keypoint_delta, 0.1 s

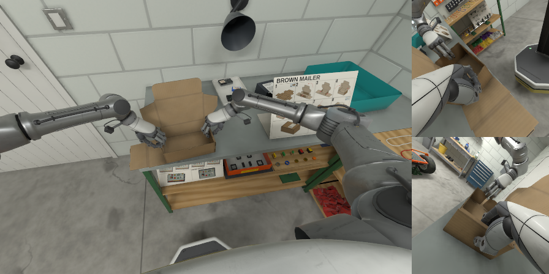R 21 614 517, -23 97 -1, -94 -23 -24, 4, tips 17 40 132, 25 60 133, 7 61 133, -11 47 58. L -260 595 430, -16 98 -9, -99 -16 -5, 0, tips 25 -80 115, 25 -90 113, 5 -90 120, -15 -85 114. Base. Head -13 51. Camera 1443, 0 78 63, 100 0 0

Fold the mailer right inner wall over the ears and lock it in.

R497522502501500490509502493t502525489i499492497m499491495r500500501 L502509501493497497493499497t502493495i500515496m501498501r499500501 B500500500
